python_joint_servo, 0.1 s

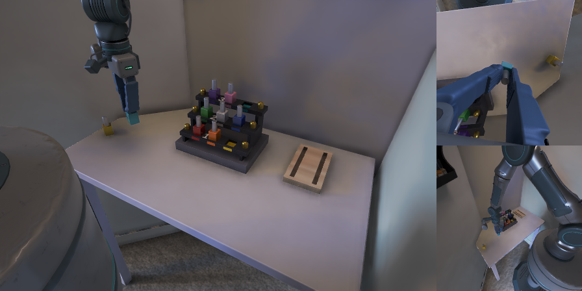R joints -16 41 119 4 19 40, 474 135 149, 0 2 -100, 46 89 2, 14. Torso joints 293. Camera 6 -354 475, 73 35 -59, 42 -91 -1
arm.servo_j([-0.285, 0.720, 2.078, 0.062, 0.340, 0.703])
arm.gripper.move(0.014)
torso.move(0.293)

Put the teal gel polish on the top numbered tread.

arm.servo_j([-0.179, 0.695, 2.032, 0.048, 0.413, 0.545])
arm.gripper.move(0.009)
